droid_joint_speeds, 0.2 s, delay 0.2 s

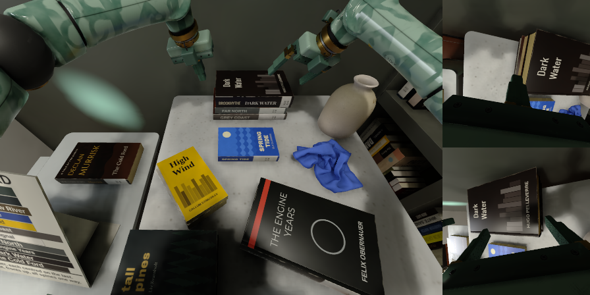R joints 101 21 -68 55 112 -87 42, 748 -110 903, 31 45 -84, 30 -88 -36, 110. L joints 115 22 -96 58 122 -87 68, 728 147 891, 25 -18 -95, 9 -98 20, 0. Torso joints 167. Base. Head 9 52. Camera 224 11 1191, 61 9 -78, 15 -99 0

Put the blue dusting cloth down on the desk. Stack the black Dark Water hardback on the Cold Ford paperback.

[0.02, -0.10, 0.05, -0.21, -0.01, 0.05, -0.16, 0.00, -0.03, -0.15, 0.04, -0.28, 0.02, -0.03, -0.13, 1.00, 0.000, 0.000, 0.000, 0.00, 0.00, 0.00]
